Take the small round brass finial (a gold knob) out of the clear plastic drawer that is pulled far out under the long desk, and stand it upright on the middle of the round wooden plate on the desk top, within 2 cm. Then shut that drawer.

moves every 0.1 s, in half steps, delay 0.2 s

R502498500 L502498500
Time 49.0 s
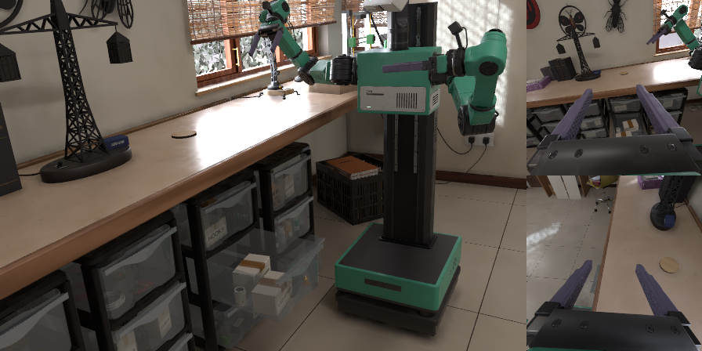C519 R498531692467558426413512548080e548559756 L581538567415507552552506585080e650581590

hold
R499498498501498502500
R496496491506494508500
R490494481509492513500
R486492474512488517500
R481492467515484522500e463482483
R477492457519480525500e452480476
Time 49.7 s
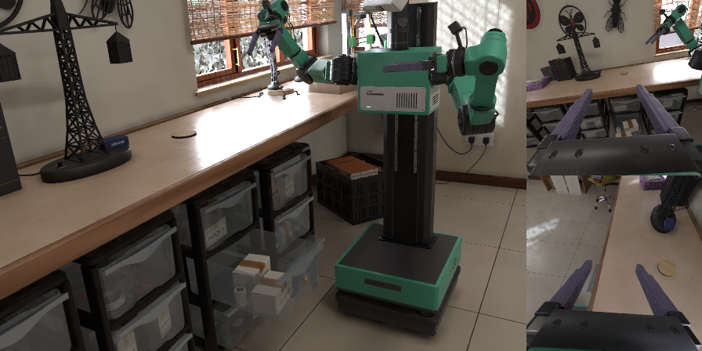C519 R496531689467560427410504544080e545556755 L581538567415507552552506585080e650581590

R476490447522476530500e446480466
R474492436523472532500
R474494428523468534500
R475494418522464536500
R477498408524462539500
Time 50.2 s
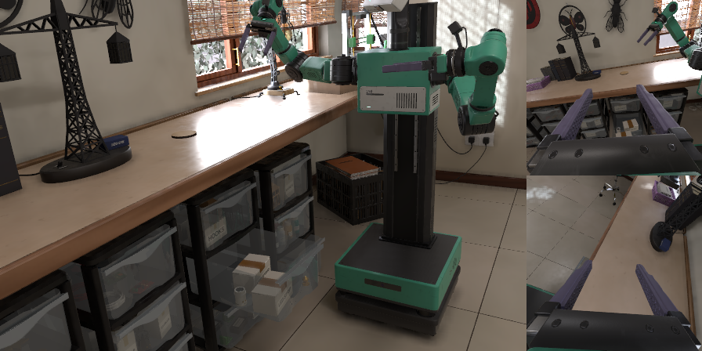C519 R489529672467566432406470517080e530550745 L581538567415507551552506585080e650581590

R482504397523458541500
R486510388521456540500
R492518381520454538500
R501526377518452535500e456510403
R510534373517450533500e464522396
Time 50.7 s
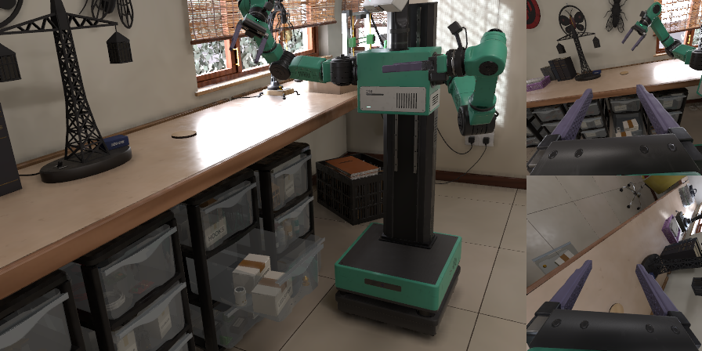C519 R484531647469569434422442476080e515548724 L581538567415507551552506585080e650581590

R517546370515448532500e473530392
R527556371513448530500e488538396
R537564373512450526500e497542392
R548572378511450521500e510550393
R557580384510452519500e521556396
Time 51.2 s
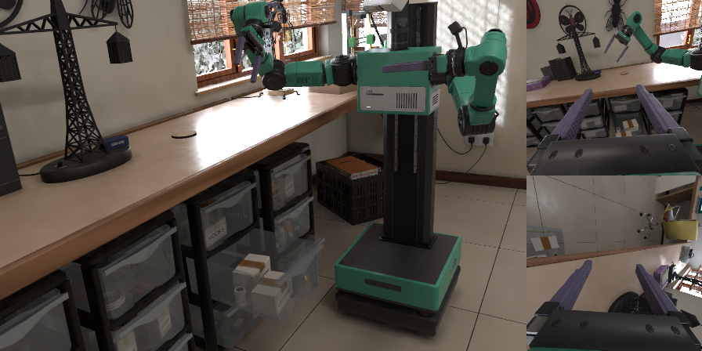C519 R488543612482572433462432437080e509556695 L581538567415507551552506585080e650581591

R565586394506452516500e531560407
R573588403505454512500e541562415
R581590413506456510500e550558422
R588590425506458508500e556556431
R592588436505460505500e560552440
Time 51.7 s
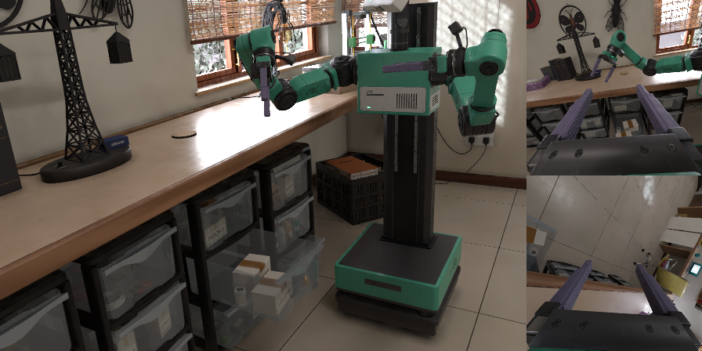C519 R504567583502576435503435424080e518571671 L581538567415507552552506585080e650581590

R591582446503462503500e562548449
R589576456502466500500e562542457
R587568466502468500500e558534465
R582560475502472499500e557528471
R577552482502476499500e551522475
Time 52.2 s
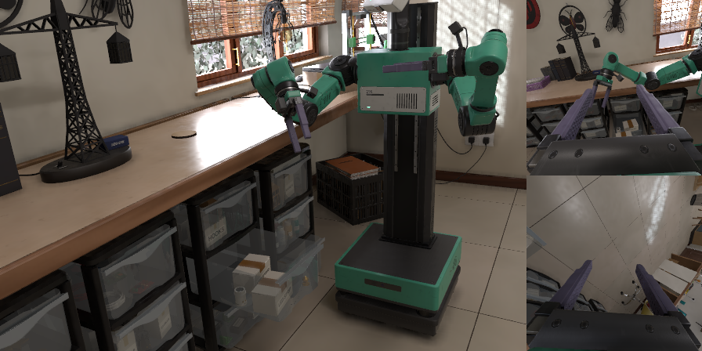C519 R528590567521579443532439428080e535584658 L581538567415507552552506585080e650581590

R565542485502478499500e545518482
R554532490500482498500e534512486
R542524496500488498500e525510492
R527514498500492500500e518506494
R515506499
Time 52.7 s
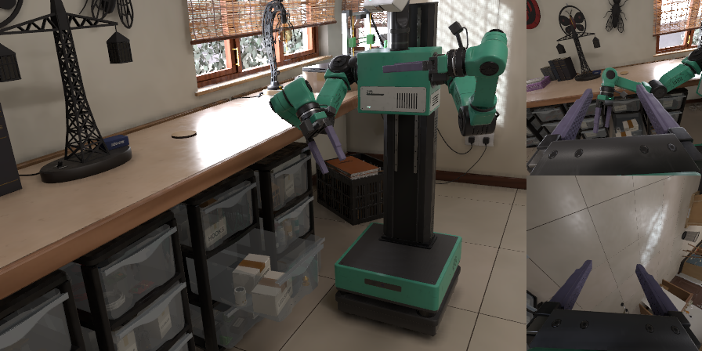C519 R546602562534580450546440435080e545589653 L581538567415507552552506585080e650581591

hold
hold
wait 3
R499496504
R499496506
hold
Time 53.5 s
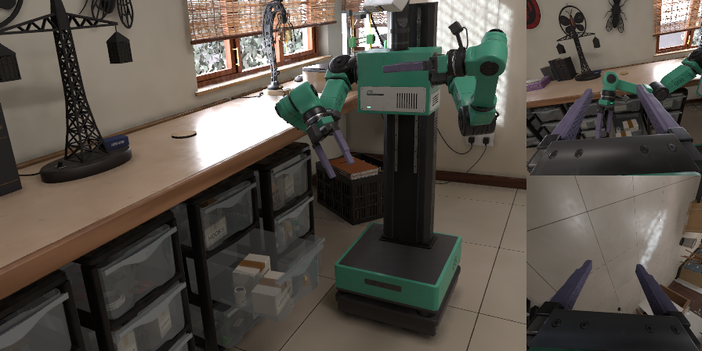C519 R549604562535580451548440436080e547589653 L581538567415507552552506585080e650581590

hold
hold
R501502502 L501504504
R501510502e500510498 L501512504e500512500
R500522502e499522498 L500520502e498522500
R500532502e499532498 L500530500e497532497
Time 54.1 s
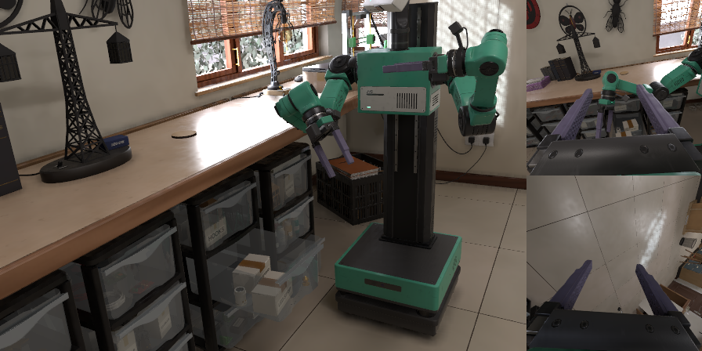C519 R549604562535580451548440436080e547590653 L582539567415507552552506585080e650583591

R500540500e500538498 L500540502e498540500
R501548502e500544500 L499548504e501546502
R501550502e500544502 L501550504e501546502
R500544502e500540500 L501544502e500542500
R500538502e500538498 L500540502e498540500
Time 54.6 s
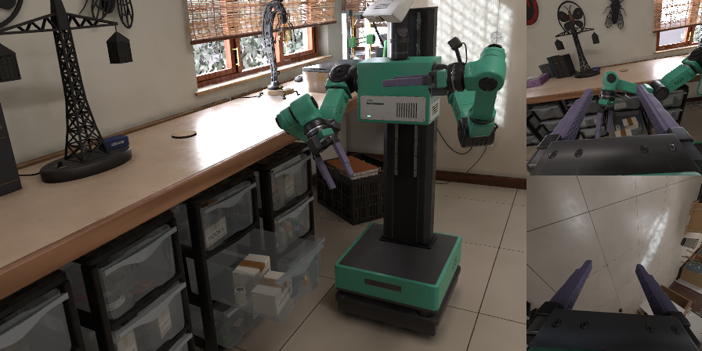C519 R549616562535580451548440436080e547601654 L581551567415507552552506585080e650594591

R500538502e499538498 L500540502e498540500
R500540502e498540500 L500540502e500540500
R500538502e500540498 L501538502e499538498
R501538502e500540498 L501538502e498540500
R501536502e499538498 L500538502e498540500
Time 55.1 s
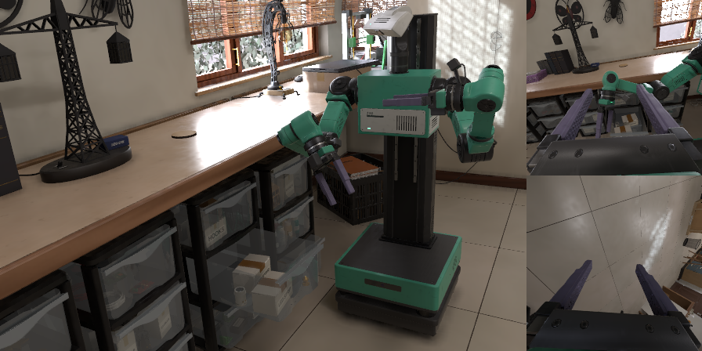C519 R549627562535580451548440436080e547612654 L581561567415507552552506585080e650605591

R500540502e498540500 L500540502e500540500
R500542502e500540500 L500540502e500540500
R500538502e500538498 L501538504e498538500
R500536502e500538498 L501536504e498538500
R501536502e499538498 L500538502e500538500
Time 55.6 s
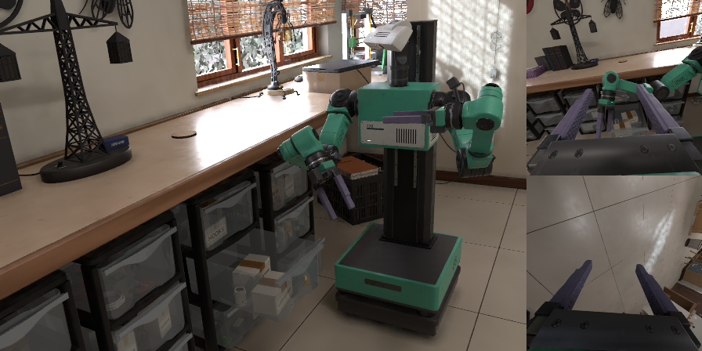C519 R549638562535580451548440436080e547624654 L581572567415507552552506585080e650616591

R501540502e500540500 L500540502e500540500
R500538502e499538498 L500538502e498538500
R500538502e499538498 L500538502e498538500
R500538502e500538498 L501538502e500540500
R500538502e500538498 L501536502e500538500
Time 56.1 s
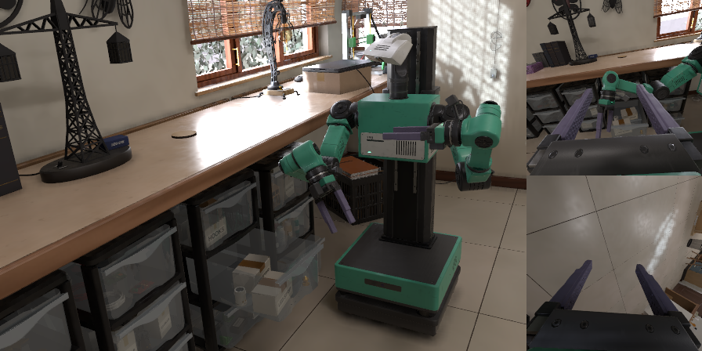C519 R549650562535580451548440436080e547634654 L581584567415507552552506585080e650627591

R501530502e499536498 L500530502e499534498
R501520502e497530495 L500522502e497528495
R500510500e499516496 L500512502
hold
hold
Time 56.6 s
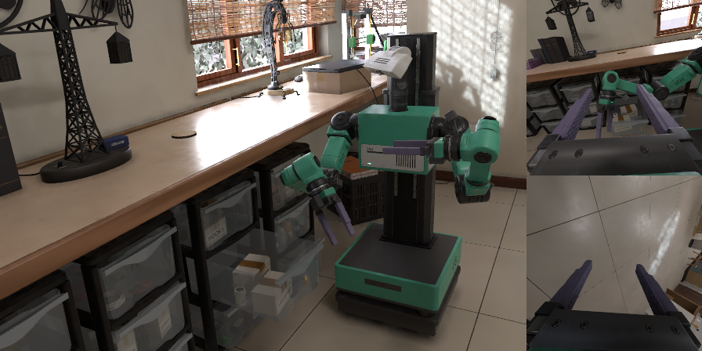C519 R549657562535580451548440436080e547643653 L581591567415507552552506585080e650635590

hold
hold
R483514519504502499496e482504514
R464528537511504498489e462504528
R446542553515506497500e449502539
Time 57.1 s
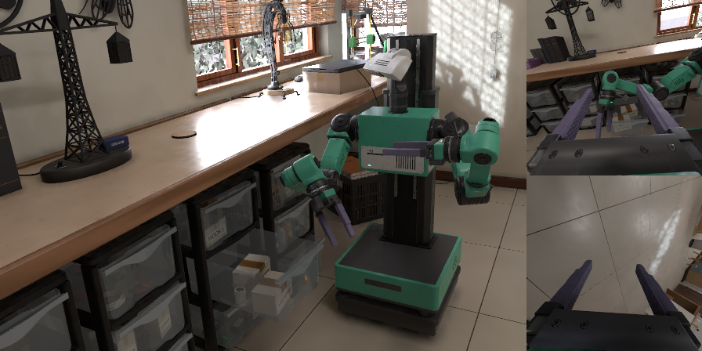C519 R547659565535581453547441434080e545643654 L582592567415507552552506585080e650635590

R438550561519508498490e446500544
R432552566521510497500e455500542
R432554568521510497493e469502536 L501498502
R432554568521510497500e475502533
R432554568521510497493
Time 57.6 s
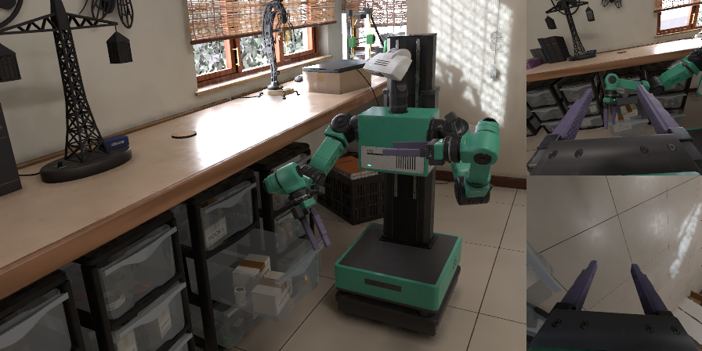C519 R531671579533587463540452422055e533644665 L581592567415507552552506585080e650635591

R430554567521510499500
R430554567521510499493
R433554570523510499500
R439554572523510499495
R455556575523510499500
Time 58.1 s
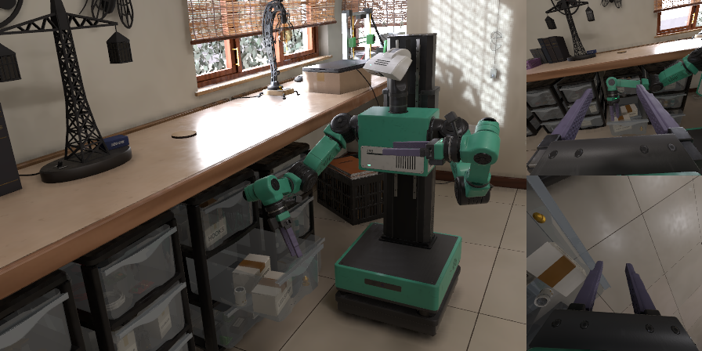C519 R511688599532592480530470410036e527643673 L581592567415507552552506585080e650635591

R475558578523510497500
R500554574521510499500
R516548568519508498500
R522538555515506499500
R518526537511504498500
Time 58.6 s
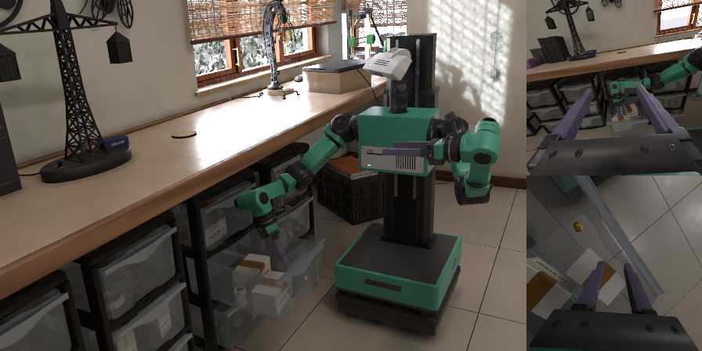C519 R508701617533594494523486404036e525646683 L581592567415507552552506585080e650635591

R512512519504502499500
R504502507
hold
hold
hold
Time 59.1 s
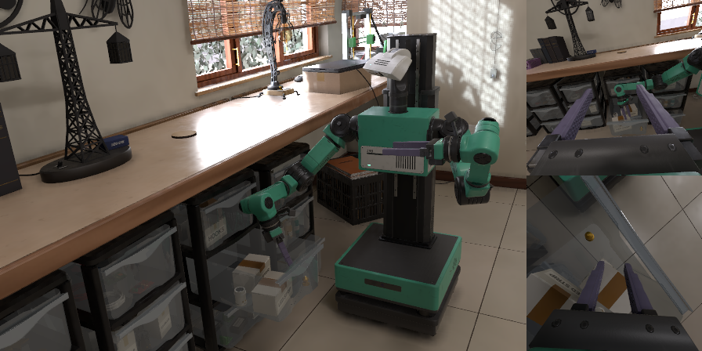C519 R510705622533594497520490403036e526649687 L581592567415507552552506585080e650635591

hold
R502498499
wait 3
R508508516504504501500
R518520535510506500500
R526530552514510501500
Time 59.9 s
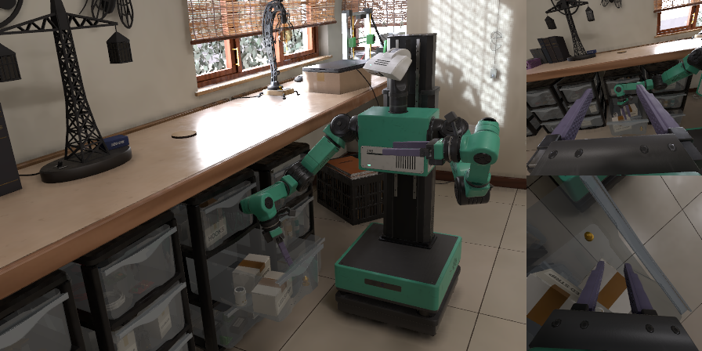C519 R510705622533594497520490403036e526649688 L581592567415507552552506585080e650635591

R531534559515512499500
R531540559515510499500e517520539
R528546552515508499500
R525548539508506500500
R520548528
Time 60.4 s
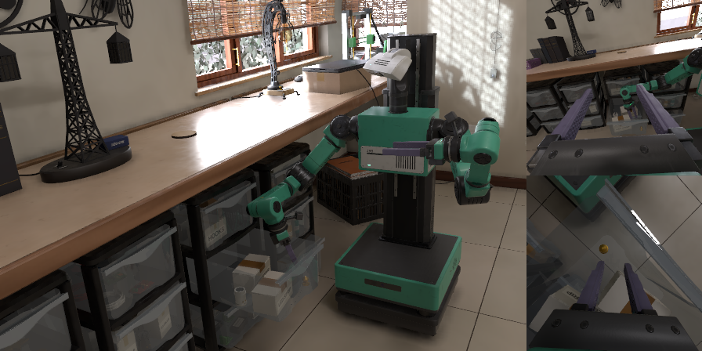C519 R517715636533594506511503401036e530654698 L581592567415507552552506585080e650635590

R515542516
R510534509
R507518506
hold
hold
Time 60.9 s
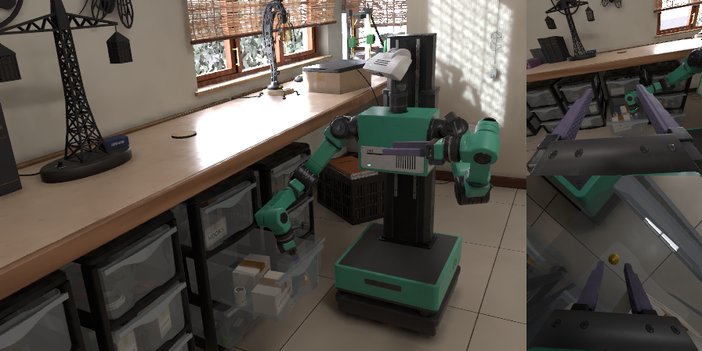C519 R522726641533594508509505401036e532656701 L581592567415507552552506585080e650635591

hold
R504510501
R508524502
R512530503
R512530503
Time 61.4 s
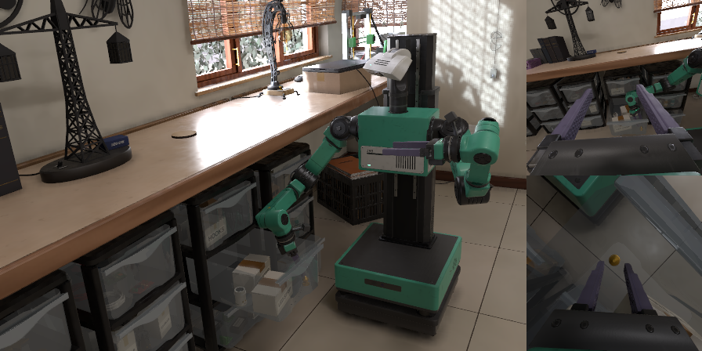C519 R522728642533594508509505401036e533656701 L581592567415507552552506585080e650635591

R512528503
R510522500502500500464
R506512501
hold
R500502502
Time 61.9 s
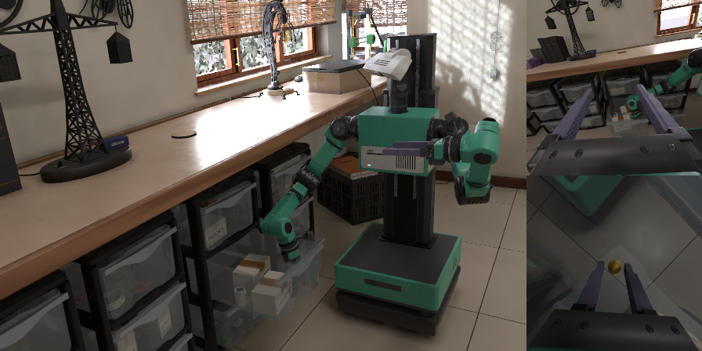C519 R525735642533594509510506401023e535658699 L581592567415507552552506585080e650635591

R500498502
R492476500e499500504
R483448496e491494504
R472424487498502500500e480484499
R464410477499508498500e476480488
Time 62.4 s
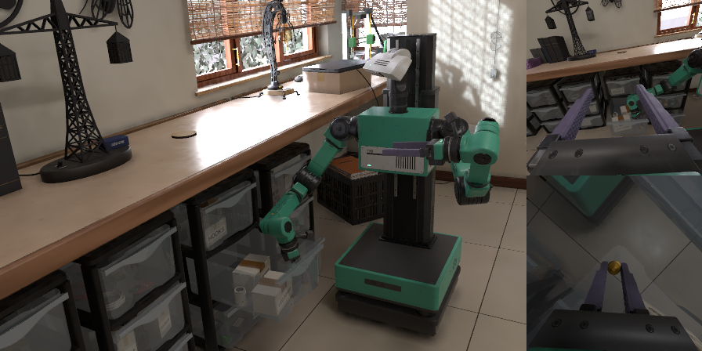C519 R523730642532594508509506401023e534657700 L581592567415507552552506585080e650635590

R462408454495526495500
R459414430490542491500
R458420418488550491500
R457422413488552491500
R460424410486554490500
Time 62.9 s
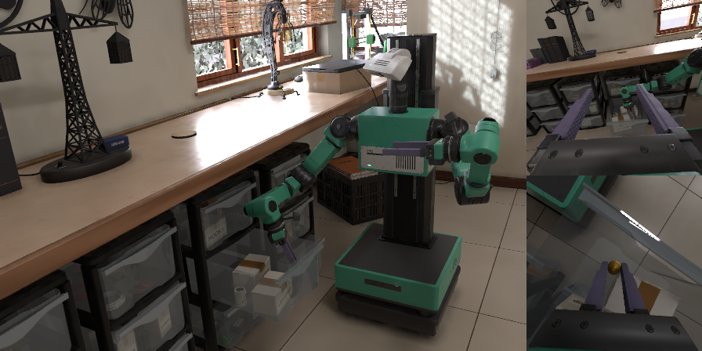C519 R513707627538592493482500402023e528652693 L581592567415507552552506585080e650635590

R467426408486554490500e499486452
R482428405485554492500e507494456
R499432403485556492500e513500462
R516438399486556490500e521508466
R531444398486554490500e528514468
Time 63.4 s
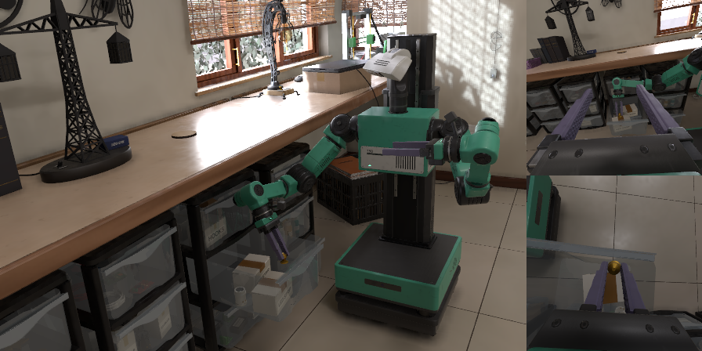C519 R506688602535586463436493423023e528649681 L581592567415507552552506585080e650635590

R543448399486554490500e537518468
R553452400486554490500e541518467
R555454400486552490500e544516463
R555454402485552492500
R552454406485552492500e527498463
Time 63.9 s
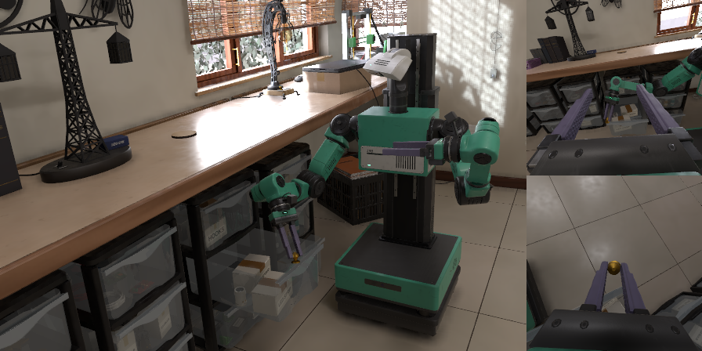C519 R517675575518578440407494464023e537652671 L581592567415507552552506585080e650635591

R550456411487548493500e510484467
R542462428489540493500e499476471
R531472450491530494500e495478478
R517486473e497488489
R506496493498504500500e499496498
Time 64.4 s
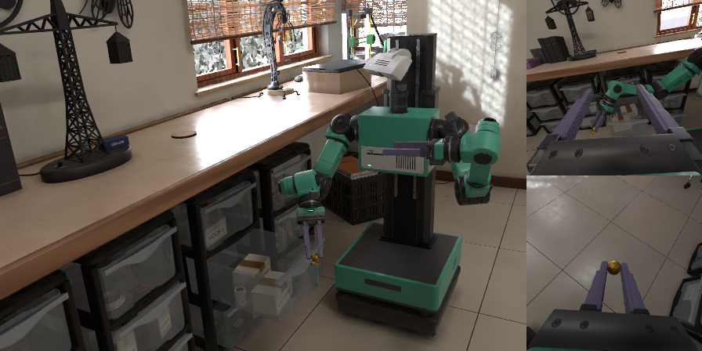C519 R529664553496571430400500505023e540648663 L582592567415507552552506585080e650635590

R502498500
R501498502
hold
R501496502 L500494502
R500488502e500490500 L500488502e498488500
R500478502e500480500 L501480502e500480502
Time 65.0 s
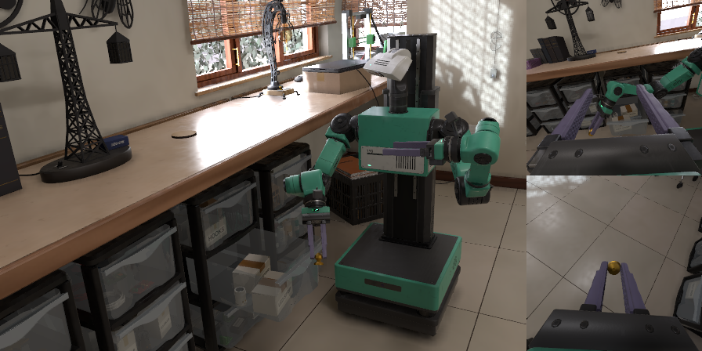C519 R529664552496571429400500506023e540648662 L582592567415507552552506585080e650635590

R500470502e502470500 L501472502e500472502
R501464502e502466500 L500464502e500464500
R502458500e500460500 L500458502e500458500
R500450500e498456500 L501450502e499454498
R500446502e499456498 L501446502e497452497
